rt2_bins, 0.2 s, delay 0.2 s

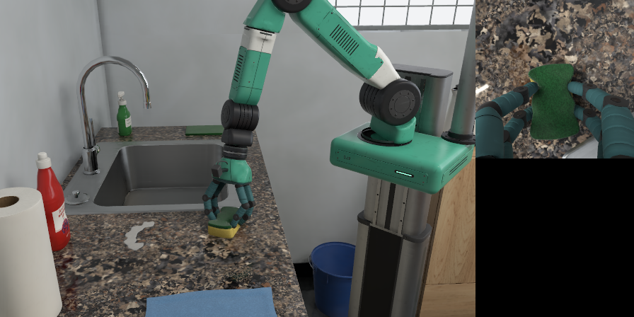R 459 -201 935, 30 9 -95, 26 -97 0, 39, tips 19 -30 147, 18 26 146, -18 29 146, -18 -31 147. Camera 1153 463 1489, -69 -62 -38, -67 74 0

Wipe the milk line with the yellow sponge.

0 148 120 144 134 124 111 207 128 128 128 128 129 128 128 129 128 128 127 128
